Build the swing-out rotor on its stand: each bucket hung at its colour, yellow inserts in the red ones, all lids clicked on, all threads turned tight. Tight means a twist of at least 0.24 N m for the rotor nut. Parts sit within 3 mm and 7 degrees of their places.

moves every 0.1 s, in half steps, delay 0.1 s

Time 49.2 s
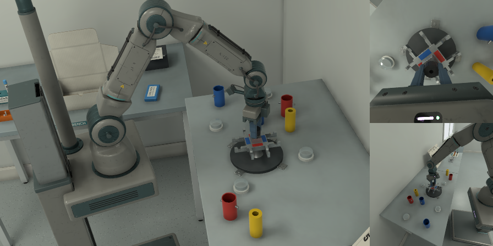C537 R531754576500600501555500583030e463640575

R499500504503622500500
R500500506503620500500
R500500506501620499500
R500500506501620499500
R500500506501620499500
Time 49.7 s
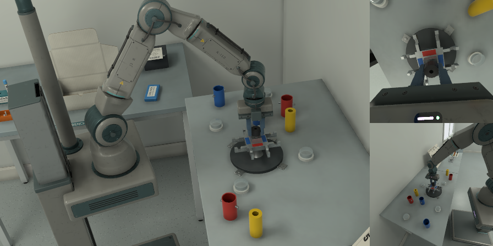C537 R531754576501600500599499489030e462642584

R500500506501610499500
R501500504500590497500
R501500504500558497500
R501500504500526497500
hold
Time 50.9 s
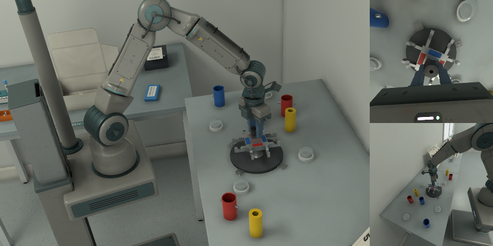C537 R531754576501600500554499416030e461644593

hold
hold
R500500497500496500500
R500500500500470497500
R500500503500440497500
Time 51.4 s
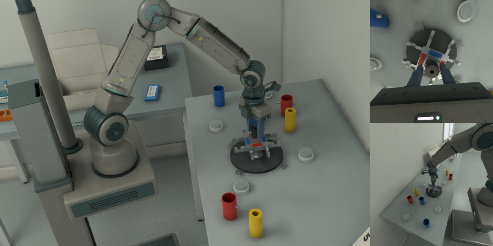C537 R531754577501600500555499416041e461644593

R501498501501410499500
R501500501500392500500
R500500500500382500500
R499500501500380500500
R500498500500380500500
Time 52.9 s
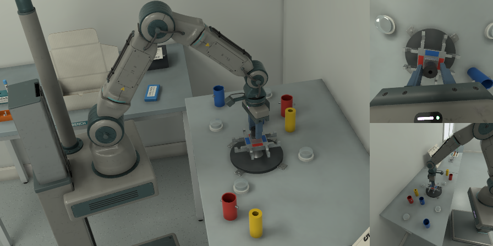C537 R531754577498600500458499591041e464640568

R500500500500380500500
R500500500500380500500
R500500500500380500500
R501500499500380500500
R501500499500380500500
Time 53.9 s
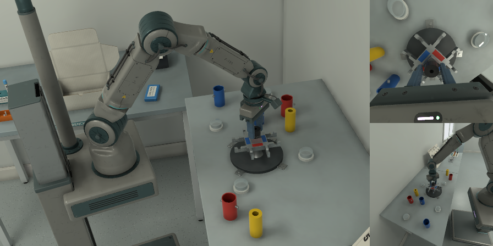C537 R531754577501600498446499416041e466642552

hold
hold
R501500501500504500500
R501500501500530500500
R500500503500560500500
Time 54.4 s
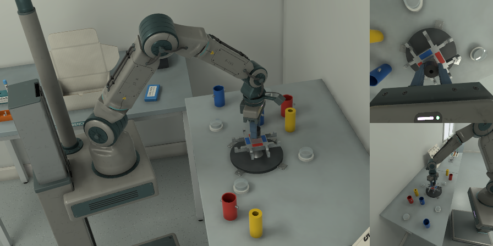C537 R531754576501600498464499407031e466642550

R499500501500590500500
R499500501500610500500
R499500501500620500500
R499500501500620500500
R499500501501620501500
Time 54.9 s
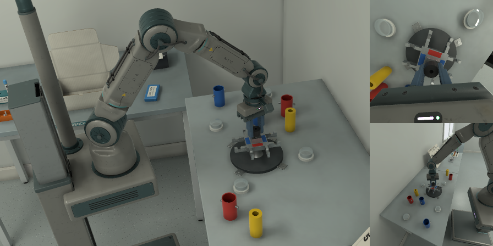C537 R531754577500600498408499461031e465641557

R499500501501622501500
R499500501501622501500
R497500503500622503500
R497500503500620503500
R497500503501620501500
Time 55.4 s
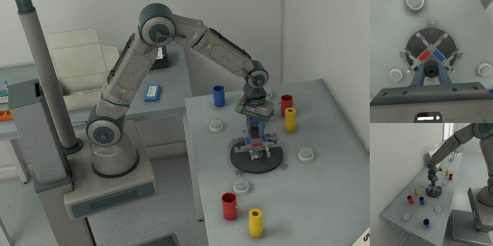C537 R531754577499600499423499564031e465640565

R497500503501620501500
R497500503501620501500
R496500504501620501500
R496500504501620501500
R497500506503620500500
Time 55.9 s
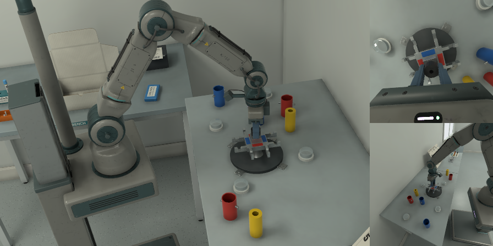C537 R531754576499600500521500598031e464640573

R497500506503622500500
R497500506503622500500
R497500506503620500500
R500500506503620500500
R500500506501620499500
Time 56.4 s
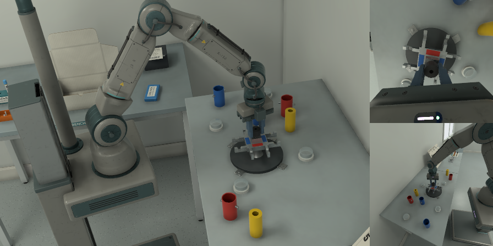C537 R531754576500600501597500526031e462641581

R500500506501620499500
R500500506501618499500
R500500506501602499500
R501500504500582497500
R501500504500548497500
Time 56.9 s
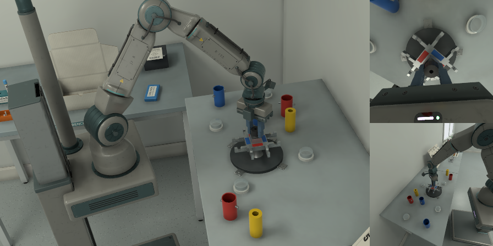C537 R531755576501600500571499430031e462644591

R503498506500518497500
hold
hold
R500500500500500500500
hold
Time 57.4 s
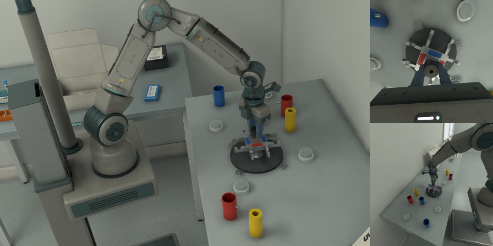C537 R531755576501600500554499416031e461644593

hold
hold
R500500500500500500500
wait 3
R500500500500500500511
hold
hold
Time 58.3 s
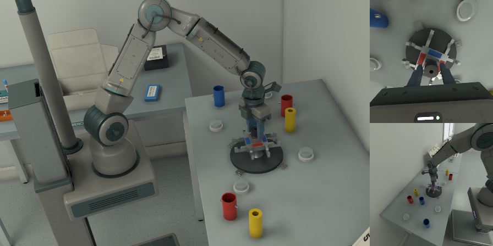C537 R531755576501600500553499415042e461644593

hold
R500500500500494500500
R501500501500466497500
R501498504500436497500
R500498503501408499500
R501500501500390500500
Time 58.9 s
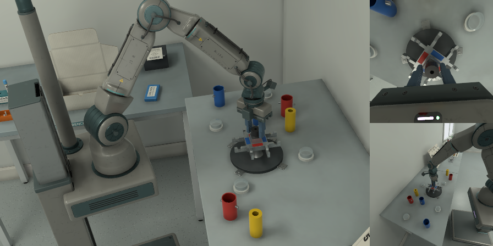C537 R531754577502600500577499436042e461643590

R500500500500382500500
R500498500500380500500
R500498500500380500500
R500500500500380500500
R499500501500380500500
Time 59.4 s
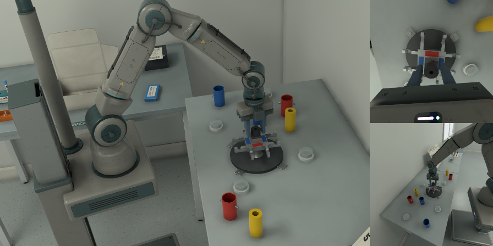C537 R531754577500600502593499537042e462641581

R499500499500380500500
R499500499500380500500
R500500500500380500500
R500500500500380500500
R500500500500380500500
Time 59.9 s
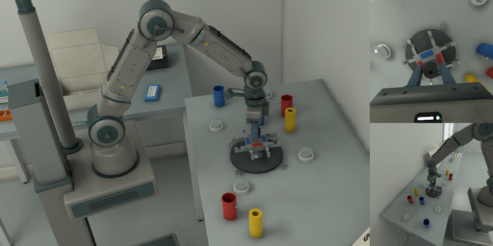C537 R531754577499600501509499600042e464640572

R499500499500380500500
R499500499500380500500
R499500499500380500500
R500500500500380500500
R500500500500380500500
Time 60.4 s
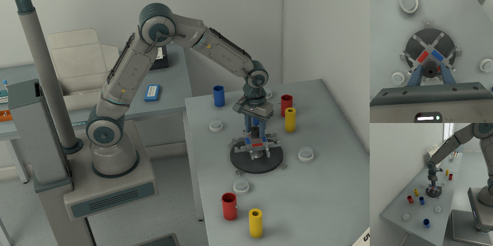C537 R531754577498600499416499554042e465641565

R500500500500380500500
R500500500500380500500
R500500500500380500500
R501500499501380499500
R501500499501384499500
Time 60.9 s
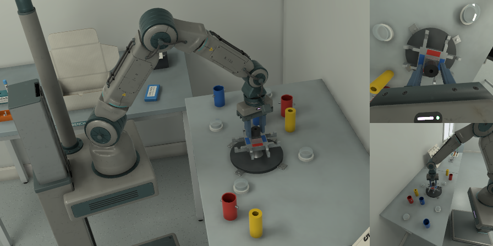C537 R531754577500600498413498450042e466641557

R500500500500400500500
R499500501500422500460
R500500500500456500500
R499500499500484500500
hold
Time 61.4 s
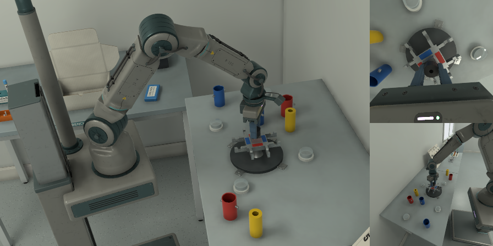C537 R531754576501600498464499407031e466642550

R501500501500506500500
R500500500500532500500
R500500500500564500500
R500500500500592500500
R500500500500610500500
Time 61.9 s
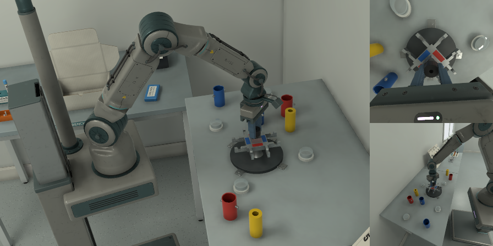C537 R531754577501600498438499422031e466642552

R500500500500618500500
R500500500500620500500
R497500500501620501500
R497500500501620501500
R497500500500620503500
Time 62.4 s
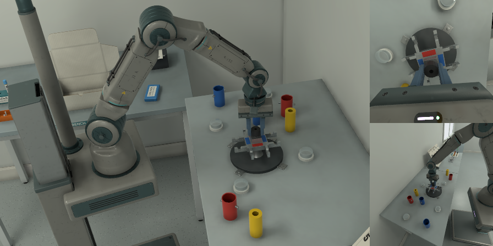C537 R531754577499600499401499517031e465641560

R497500500500620503500
R496500501501620501500
R496500501501618501500
R496500501501618501500
R496500501501616501500
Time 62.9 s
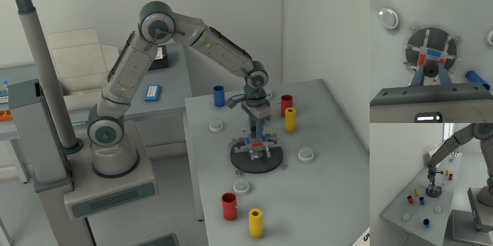C537 R531755576499600500469500595031e464640568

R496500504501602501500
R496500504501582501500
R496500504503560500500
R496500504503544500500
R497500506503538500500
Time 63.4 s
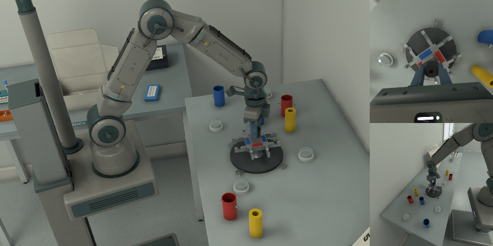C537 R531755576500600501543500590031e463641574

R497500506503538500500
R496500507503538500500
R496500507503538500500
R497500506503536500500
R497500506503536500500
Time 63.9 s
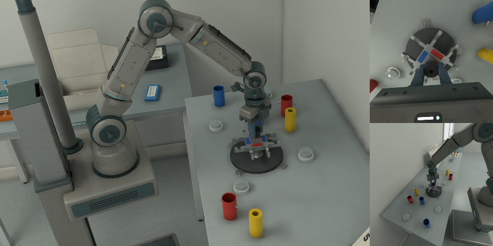C537 R531755576500600501572500569031e463641577

R497500506503538500500
R499500507503538500500
R499500507503536500500
R497500506503536500500
R499500507503538500500
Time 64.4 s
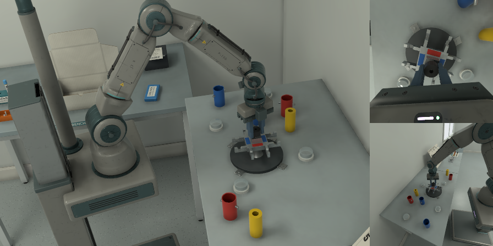C537 R531755576500600501591500541031e463641579

R499500507503538500500
R499500507504538499500
R499500507503538497500
R499500507501536499500
R500500506501536499500
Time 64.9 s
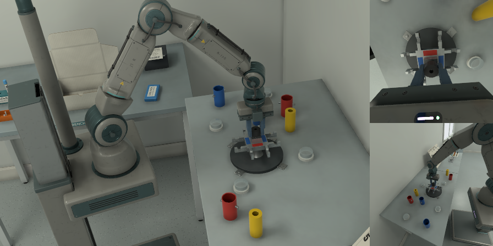C537 R531755576500600501600500507031e462642582

R500500506503538497500
R500500506501538499500
R500500506501536499500
R500500506501536499500
R500500500500500500500
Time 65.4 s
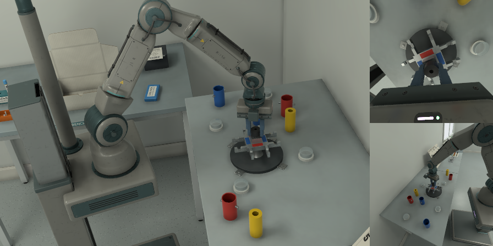C537 R531755576500600501596500474031e462642585

hold
hold
hold
hold
R499500499500500500500
R500500500500512497500
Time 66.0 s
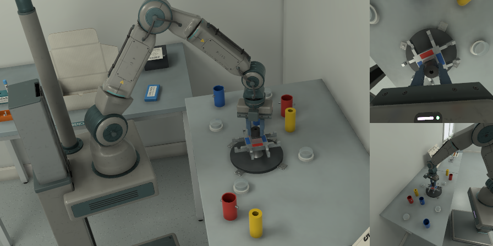C537 R531755576500600501597500476030e462642585

R500500503500524497500
R500500503500520497500
hold
hold
R500500503500504497511
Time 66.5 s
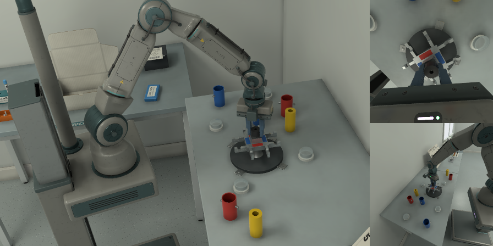C537 R531755576501600500594500466030e462642586

hold
hold
hold
R501498499501500499500
hold
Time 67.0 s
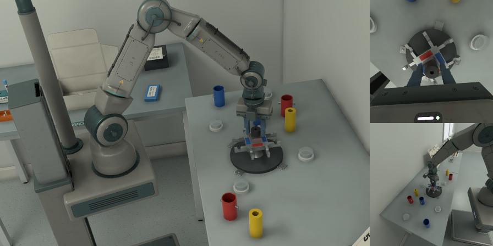C537 R531755577502600501593499464041e462642587

hold
hold
R500494500
R499484499
R500466500500498500500
R500456503500494500500
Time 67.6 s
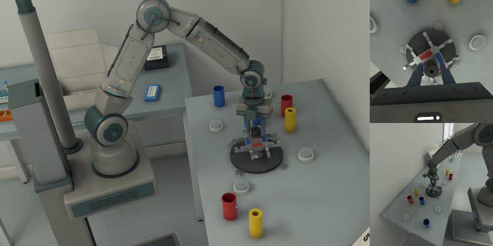C537 R531753577502600501593498464041e461641586

R508458514500488500500
R515468527499482501500
R529480547499470501500
R538490561500458500508
R545500568500446500500
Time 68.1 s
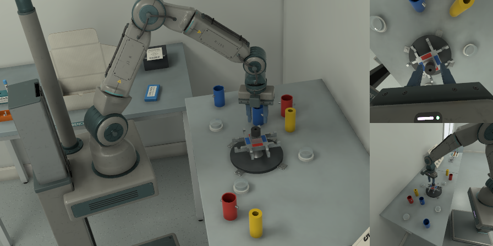C537 R534744582502600501598499478041e458640586

R548506574500436500510
R548512577500430500500
R548514577500426500505
R548516574500424500500
R548518574500424500500
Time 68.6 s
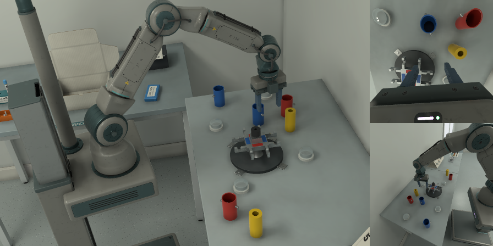C537 R545745599501600501596499529062e468648591

R546520575499426499500
R546520575499430499500
R545520574500436500500
R544522569500444500500
R539520560501458499500
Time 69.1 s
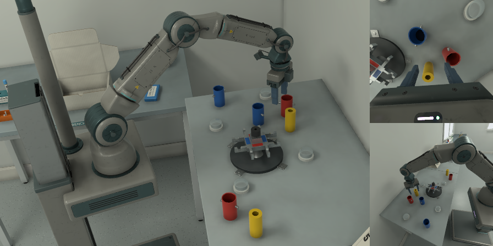C537 R559750621500600500552500585062e480663596

R532516550501470499500
R521510533501482499500
R513506521500490500500
R506502509
hold
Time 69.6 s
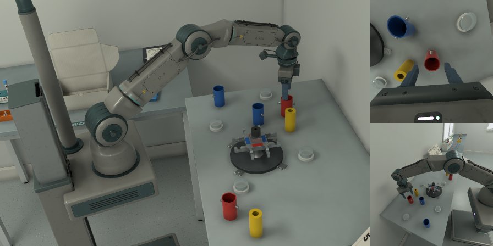C537 R566754633500600500529500596062e487675600

hold
hold
R500518500501504499500
R499536499
R499542499500504500500
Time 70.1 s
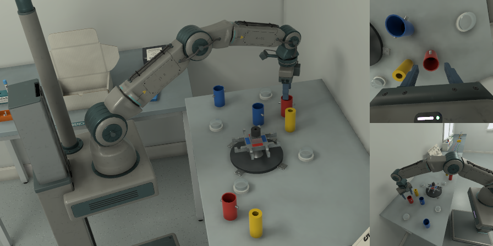C537 R566755633500600500530500595062e487676600

R501534499
R501520499
R500510500
hold
hold
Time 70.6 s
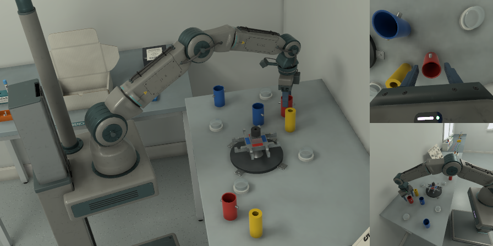C537 R566763633500600500531500595062e489678601

R500500500500500500460
R499500499500500500460
R499500499500500500460
R500500500500500500490
R500500500500500500490
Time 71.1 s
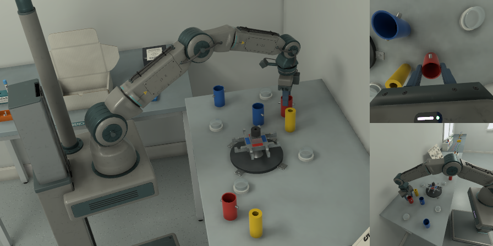C537 R566763633500600500531499595043e488678601

R500500500500500500490
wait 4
R500486500
R497468497500498500500
R487442484499492499500
R472424469499486499500
R452420449500482500500
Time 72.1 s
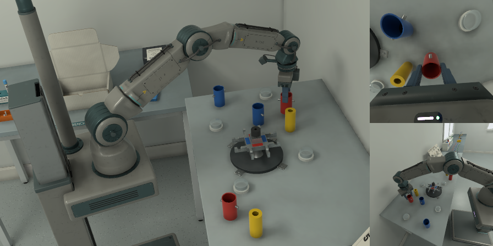C537 R565757632501600500529500596043e487674600

R438428432500478500500
R428444419499474501500
R423458416499472501500
R420474413499472501500
R418486412500474500500
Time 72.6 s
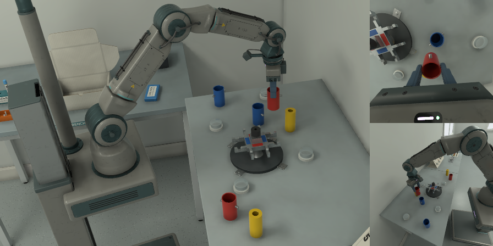C537 R549741614501600500508500600043e471650588

R423498416501480501500
R431506428500484503500
R451510447499490501500
R469510469499494501500
R486506486
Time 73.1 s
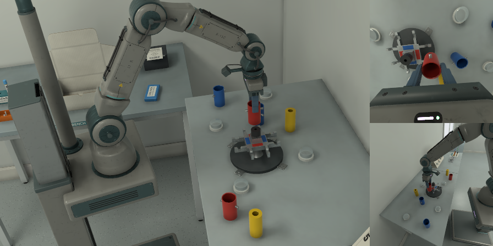C537 R531740594500600501491500600043e457637576

hold
hold
hold
R501506499
R503516497
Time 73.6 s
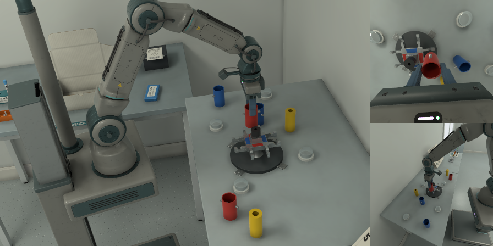C537 R529741592500600500490500599043e456637576

R501524496
R500526497
R500530500
R499534501
R500536500
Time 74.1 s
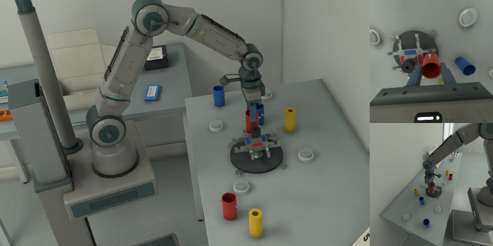C537 R529748592500600500490500599043e459638576

R500536500
R500534500
R500530500
R500524500
R500520500
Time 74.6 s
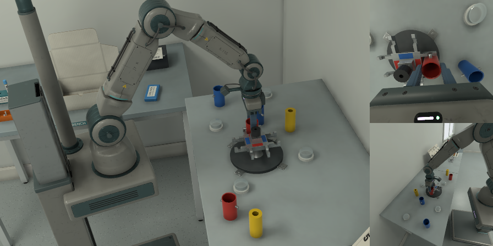C537 R529757592500600500490500599043e464641578

R500516500
R500512500
hold
hold
R500500500
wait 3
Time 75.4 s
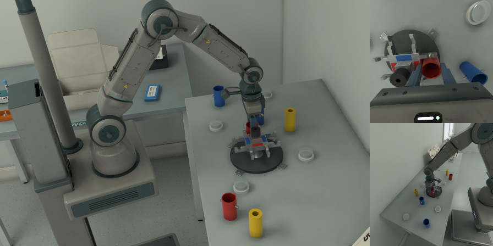C537 R529760592500600500490500599043e466643578

R500500500500500500510
R500500500500500500509
hold
hold
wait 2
R500486500
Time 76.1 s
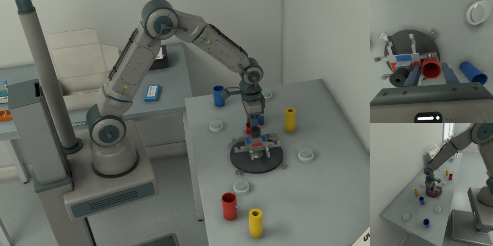C537 R529760592500600500490500599052e466643578

R500468500
R499444499
R497428494500502500500
R492434475500506500500
R483452449500510500500
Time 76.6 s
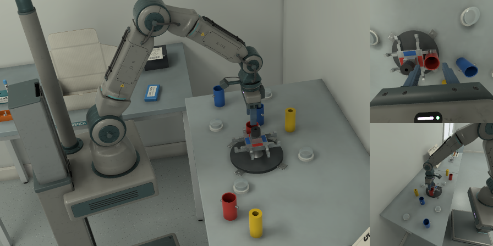C537 R529748591500600500491500600052e460639576

R474474416500516500500
R467488392500524500505
R464500381500528500500
R462508380500532500504
R461514381499534501500
